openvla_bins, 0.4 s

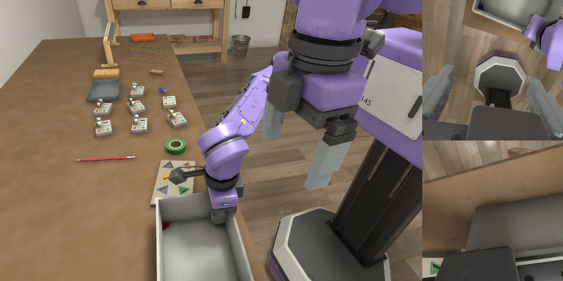R 16 176 585, -3 79 61, 18 61 -77, 0. L 110 16 345, -2 79 61, -35 -58 74, 94. Camera 520, 2 -79 -61

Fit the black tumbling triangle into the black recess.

127 131 124 126 128 128 0 128 128 128 128 128 128 255
